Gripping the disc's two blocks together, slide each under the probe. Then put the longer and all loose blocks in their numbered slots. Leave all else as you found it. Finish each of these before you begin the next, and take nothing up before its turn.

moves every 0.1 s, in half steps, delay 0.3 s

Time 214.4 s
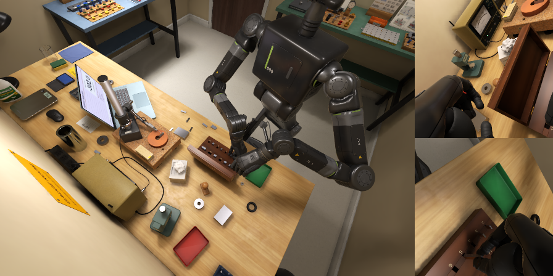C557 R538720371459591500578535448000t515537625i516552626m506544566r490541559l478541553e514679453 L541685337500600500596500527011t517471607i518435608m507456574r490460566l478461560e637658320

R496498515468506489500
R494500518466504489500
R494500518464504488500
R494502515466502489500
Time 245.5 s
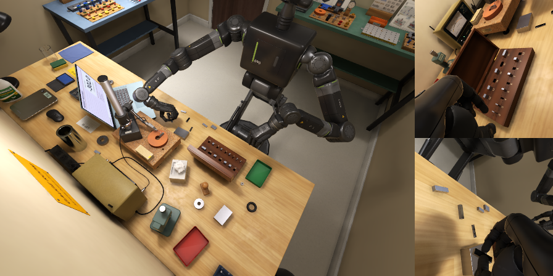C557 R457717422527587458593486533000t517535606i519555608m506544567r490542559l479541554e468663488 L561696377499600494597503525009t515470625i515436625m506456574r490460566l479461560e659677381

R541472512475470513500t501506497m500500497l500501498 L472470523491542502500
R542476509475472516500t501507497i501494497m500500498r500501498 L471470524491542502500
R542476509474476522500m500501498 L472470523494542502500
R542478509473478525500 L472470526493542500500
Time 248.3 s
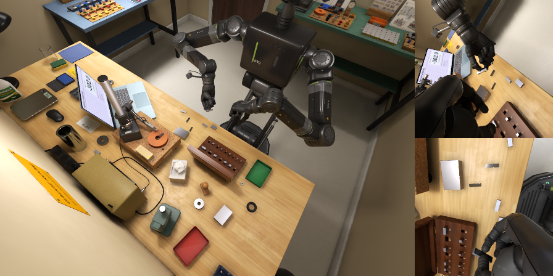C557 R510693421531532410474594524000t517536606i519556608m507544566r490542559l478541553e467664525 L539675394483597484568500427009t515470625i515436625m506456574r491460566l479461560e626668369

R536492485472480526500
R536492485473482525500
R529494486479484523500
R522494489483488518500
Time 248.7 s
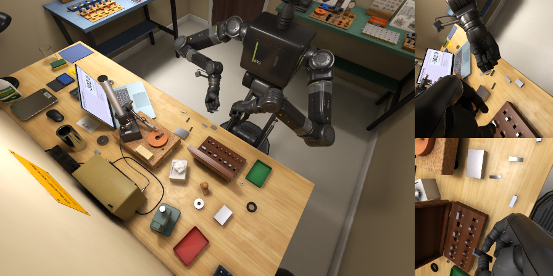C557 R517691418538522410455590503000t517536606i519556608m507544566r490542559l478541554e469669524 L539675394483597484568500427009t515470625i515436625m506456574r491460566l479461560e626668369

R520494487485490514500e528542504
R522494489487490512500t501503499i501496498m500500501e571590522
R522496486485488514500e625632531
R519498486483488518500e657636533
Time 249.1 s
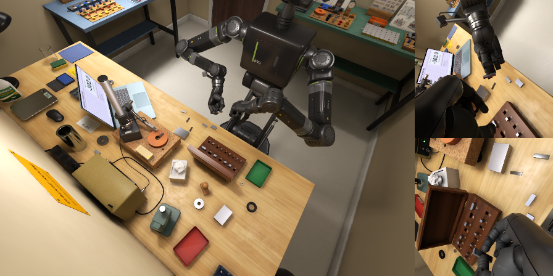C557 R522690416544516412445582487000t517536606i519556608m507544566r490542559l478541554e472673523 L539675394483597484568500427009t515470625i515436625m506456574r491460566l479461560e626668369

R518498484480488520500t500504498m500500499e661612522
R520498480477486522500t500505498i500495498r500500499l501500499e644582513
R523498473475484523500i501495497m500501498r500500498l500500498e605550504
R522500469473482527500t501506497i501494496m500501498r500501497e556524498
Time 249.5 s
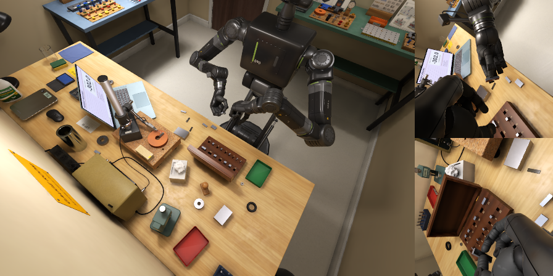C557 R527689413551511415438573473000t517536606i519555608m507544567r490542559l478541554e491694528 L539676394483597484568500427009t515470625i515436625m506456574r491460566l479461560e626668369

R517502465473482527500i501495497m500501498l500501499e525510494
R513506463473480527500t501504498i501497498m500500499r500500499e517508490
R513504460473482525500i501496498l501500500e519510481
R521500452477484522500t501505498e527516463
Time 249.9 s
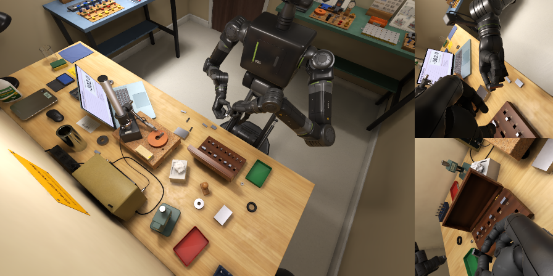C557 R531689408559507419431556454000t517535607i519555608m507545564r490543557l478541552e512705529 L540675394482597484568500427009t515470625i515436625m506456574r491460566l479461560e626668369

R532496446482486519500t501506497i501495497e539522449
R536492451488492511500t500505498i500496498e551522447
R529492466t500506497i500495497m500500499e543516461
R517494482t500504498i500497498m499500500e526508478
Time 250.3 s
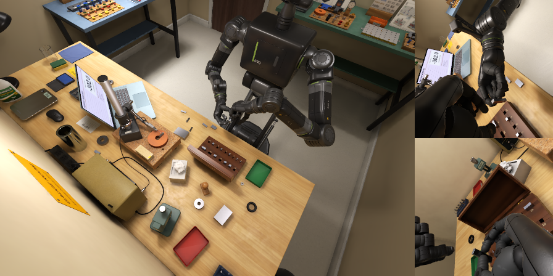C557 R535689400567504426430536438000t517535607i519555608m507545564r490543557l479541551e516708525 L539675394483597484568500427009t515470625i515436625m506456574r491460566l479461560e626668369

R506496495t501503498m500500501r500500501l500500501
Rm500499502r500499502
Rm500499503l500499502
Ri500497499
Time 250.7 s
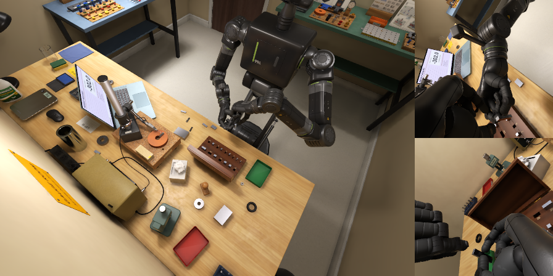C557 R540688393569504428430531435000t517535607i519555608m506545563r490543557l479541551e523711517 L540676393483597484568500427009t515470625i515436625m506456574r491460566l479461560e626668369

hold
L500500500501502502500
L500506500502506503500
L502514499506510505500
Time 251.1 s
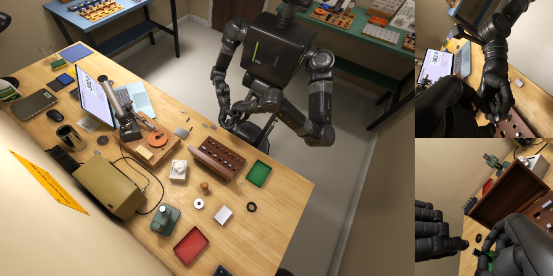C557 R540688393569504428430531436000t517535607i519555608m506544566r490542559l478540553e524711516 L540675394483597484568500427009t515470625i515436625m506456574r491460566l479461560e626668369

L500522497509514508500
L500528497510514510500
L502528499508510507500
L500522500505506504500t500495500i500503500
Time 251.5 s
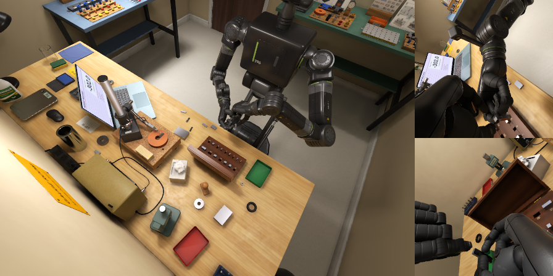C557 R540688393569504428430531436000t517535606i519555608m506544566r490542559l478540553e524711516 L540677393479597487565504424009t515470625i515436625m506456574r491460566l479461560e627669370

L498512501t500494500i500505500
L497504502t500494500
L498502501t500494500i501505500
Lt500494500i501505500
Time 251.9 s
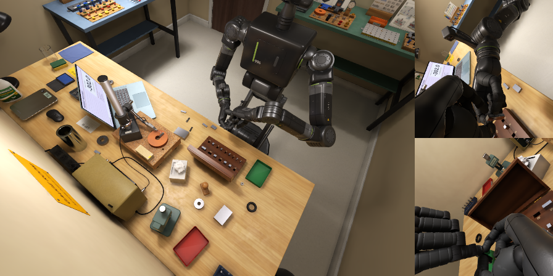C557 R540688393569504428430531436000t517535606i519555608m506544566r490542559l478540553e524711516 L540683393475597494559510420006t515468625i515438625m506456574r491460566l479461560e631673372

L500502500t500494499i501505500
Lt500497499i500503499
Lt501494497i501507497m500500498r500500498l500500498
L500500503m500500497r500500497
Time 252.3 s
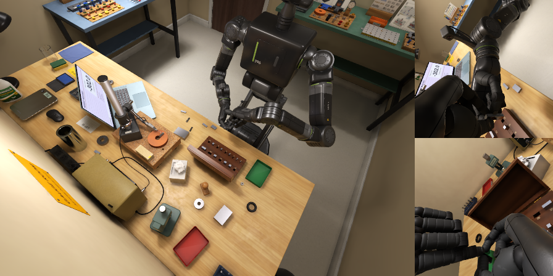C557 R540688393569504428430531436000t517535606i519555608m506544566r490542559l478540553e524711516 L539683393475597494559510420000t515462625i516443626m506456574r491460566l479461560e631674372

Lt500493498i501507498m500500497l501500497
Lm500500497r500500497
Lm500500497r500500497l500500498
hold
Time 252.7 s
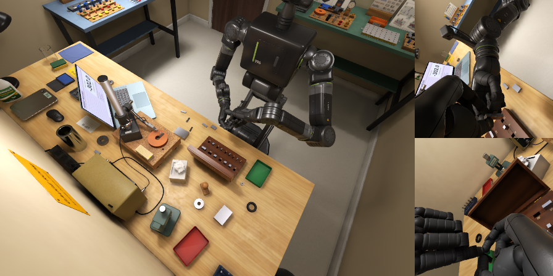C557 R540688393569504428430531436000t517535606i519555608m506544566r490542559l478540553e524711516 L539683393475597494559510420000t515461624i516444625m506456572r491460564l479461558e631674372

Lt501493498m500500497r499499498l500499498
L498500501
hold
hold
Ri501497498r500500501
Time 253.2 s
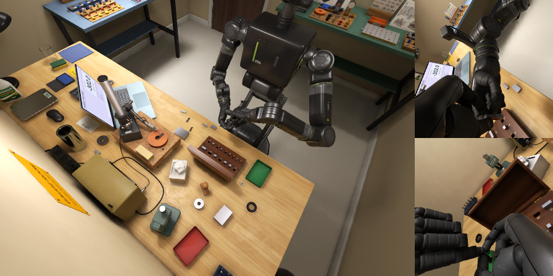C557 R540688393569504427430531436000t517535606i519555608m506544566r490542559l478540553e524711516 L539683393475597494559510420000t515460625i516444626m506456568r490459560l479460555e631674372

Rt500502499i500499499
R500498500501498502500t500499500i500501500r500500499
Rr500500499
R498498501502498503500t500498500i500502500
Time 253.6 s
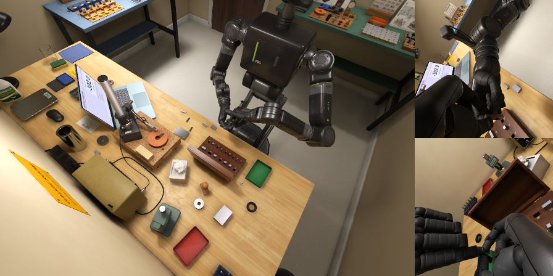C557 R540688393569504427430531436000t517535606i519555608m506544566r490542559l478540554e524711516 L539683393475597494559510420000t515460625i516444626m506456567r490459560l479460554e631674373

R498498501502500503500t500497500i499503500
R500498500502500503500t500496500i499504500
R500500500502500503500t500493502i499508500m500500502r500500502l500500502
R500500500502498503500t500497500m500498504r500499505l500499504
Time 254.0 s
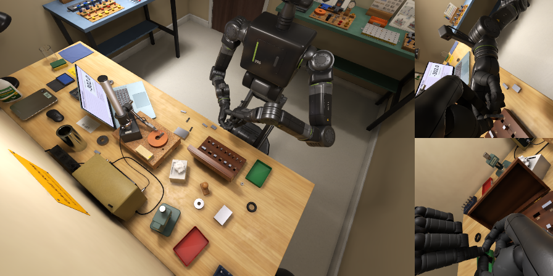C557 R540688393569506428431531435001t517534606i519557608m506544567r490542559l478540554e523711516 L539684393475597494559510420000t515460625i516444626m506456567r490459560l479460554e631674373

Rt501499500m500500506
R498498504i500501500r500499504l501499503 L497500500
R488498514m500501503l501500502 L494508495496498498500
R478496524502500499500i500499500r500500502 L489520488492496493500
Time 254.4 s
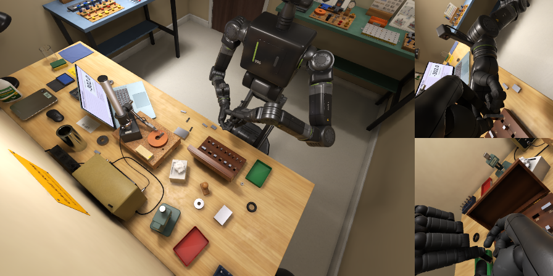C557 R540688393569508429430531435010t517528607i518564608m506543569r490541561l478540556e522711515 L539684393475597494559510420000t515460625i516444626m506456567r490459560l479460554e631674373

R468500531503502490500m500500501l500500501 L481542477488490487500
R464502532500504480500 L471562467484488482500
R467506527500508470500 L465578459479486478500
R475508521501510462500 L465584459478484477500
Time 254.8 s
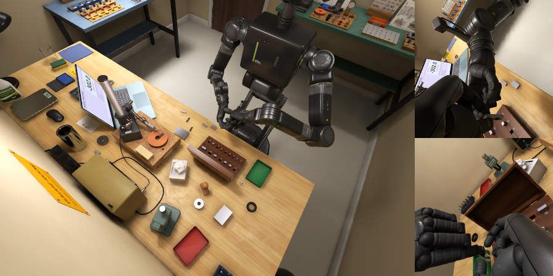C557 R537688396570509429430532435010t518529607i518565608m506543574r490540565l479539559e520710517 L538686392477597490561506421000t515460625i516444626m506456567r490459560l479460554e630674373

R482508516502510459500 L468588464478484477500t502493498r500499499
R482510513502510459500 L473584467477484479500
R480512513502510459500 L481568477481488484500
R482512513502510459500 L488552487486492488500
